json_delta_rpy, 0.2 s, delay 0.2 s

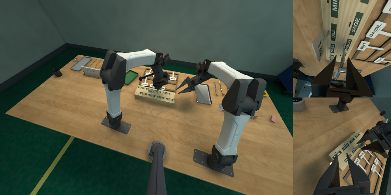R 359 -24 150, -31 68 -66, 43 73 54, 26. L 384 114 106, 3 -42 -91, 100 8 0, 32. Camera -92 26 636, 55 21 -81, 35 -94 0

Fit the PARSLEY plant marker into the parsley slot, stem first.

{"left": {"position": {"x": -0.3, "y": 4.3, "z": 16.7}, "rotation": {"roll": 0.0, "pitch": 0.0, "yaw": -0.2}}}
